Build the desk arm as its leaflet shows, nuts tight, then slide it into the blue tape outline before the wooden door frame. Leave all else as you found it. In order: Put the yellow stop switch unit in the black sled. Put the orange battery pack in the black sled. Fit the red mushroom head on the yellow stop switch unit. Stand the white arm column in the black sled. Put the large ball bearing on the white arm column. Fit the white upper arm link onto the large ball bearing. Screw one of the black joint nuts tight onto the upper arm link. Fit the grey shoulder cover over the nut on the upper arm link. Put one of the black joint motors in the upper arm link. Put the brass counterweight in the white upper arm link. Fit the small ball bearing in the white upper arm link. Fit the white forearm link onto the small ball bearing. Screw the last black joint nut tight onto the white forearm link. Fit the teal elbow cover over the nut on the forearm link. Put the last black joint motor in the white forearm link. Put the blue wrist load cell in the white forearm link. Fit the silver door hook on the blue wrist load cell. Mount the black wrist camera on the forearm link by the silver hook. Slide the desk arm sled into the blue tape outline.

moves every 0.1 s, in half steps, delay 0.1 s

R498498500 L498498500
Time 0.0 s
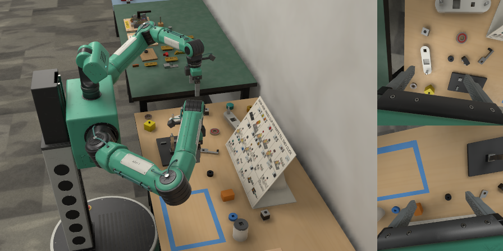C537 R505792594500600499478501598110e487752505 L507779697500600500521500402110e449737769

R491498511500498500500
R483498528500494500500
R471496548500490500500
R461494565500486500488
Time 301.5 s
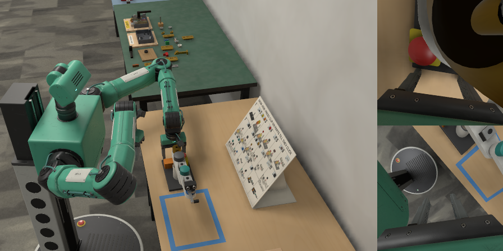C537 R444775567500600500594500466046e447718475 L483832627500600501402500479081e469765718

L515496418e550496428
L515496418e546492426
L515496420
L515496420
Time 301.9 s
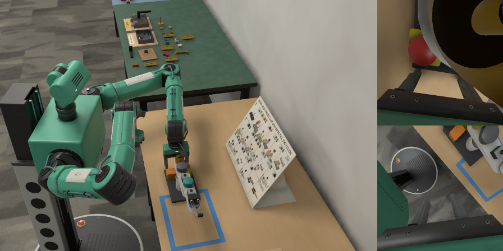C537 R444775567500600500594500466046e447719475 L487832611500600501402500479081e479764702

L515496420
L515496418
L515496418
L515496418e523502423
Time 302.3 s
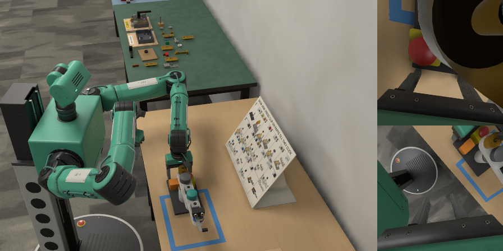C537 R444775567500600500594500466046e447719475 L490832596499600501402500479081e485765690

L515496420e519496421
L515496420
L515496422
L512496432
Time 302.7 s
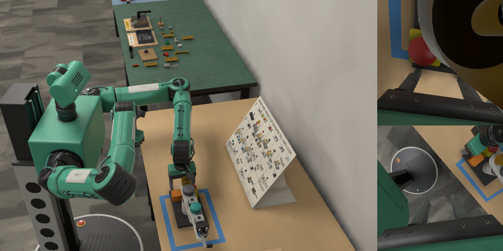C537 R444775567500600500594500466046e447719475 L493832577499600501402500479081e489766670

L510496447498500498500
L506496463
L505496473
L502496486
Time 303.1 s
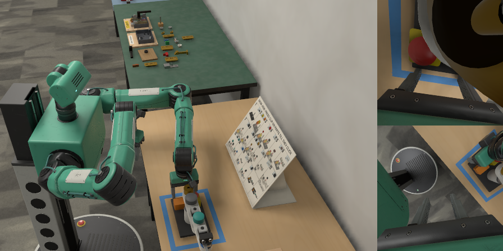C537 R444775567500600500594500466046e447719475 L495832569500600501402500479081e490766661

hold
hold
L497494508
L494490521498500498520
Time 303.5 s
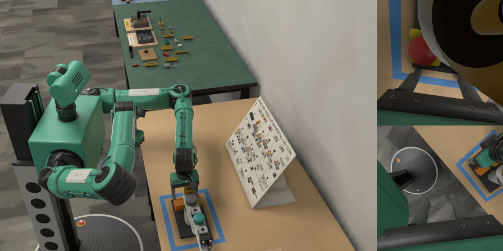C537 R444775567500600500594500466046e447719475 L495832569500600500402500479080e490766661

L492480533
L490464539500500500528e496480535
L490444537e494466535
L492428533e492458535
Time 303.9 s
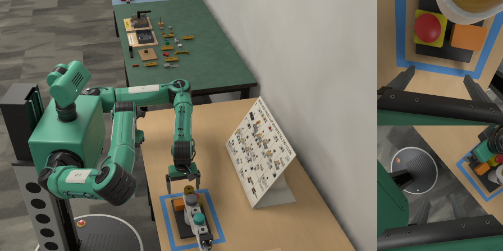C537 R444775566500600500594500466046e447719474 L493826576500600500402500479110e490764668

L493416525
L494408519
L496410515
L497418510
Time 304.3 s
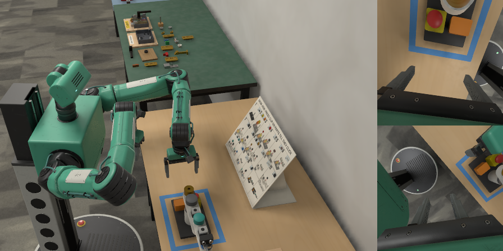C537 R444775566500600500594500466046e447719475 L492807581500600500402500479110e488754674

L496440504
L498460500e496476498
L498480500
hold
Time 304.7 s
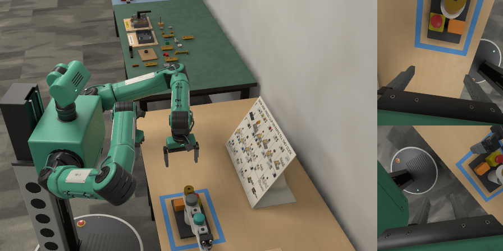C537 R444775566500600500594500466046e447718475 L492795582500600500402500479110e486746675

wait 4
L498498502
L498498504
hold
hold
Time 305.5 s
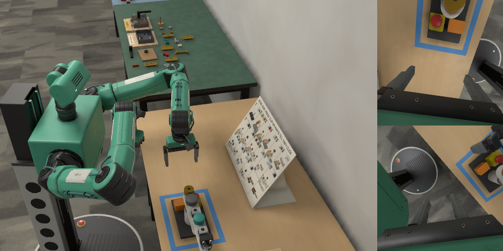C537 R444775566500600500594500466046e447718475 L492795582500600500402500479110e486746675

hold
hold
hold
hold
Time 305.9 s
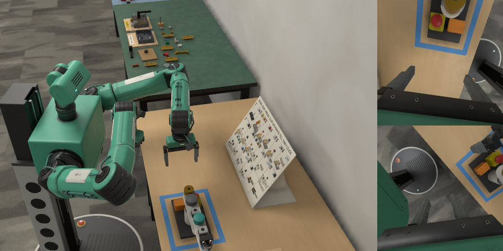C537 R444775566500600500594500466046e447718475 L492795582500600500402500479110e486746675

hold
hold
hold
hold
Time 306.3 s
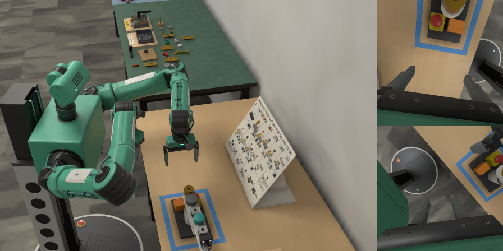C537 R444775566500600500594500466046e447718475 L492795582500600500402500479110e486746675

done
